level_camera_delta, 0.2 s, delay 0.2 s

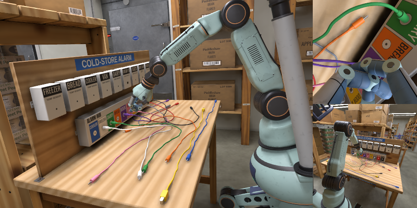R -137 276 936, -55 81 20, -76 -58 29, 17, tips 0 28 103, -9 -11 126, 5 5 135. Base. Camera 371, -2 26 97, 100 8 0

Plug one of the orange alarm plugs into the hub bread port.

R500500500500500500514t500500500i527521520m475507511 B500500500
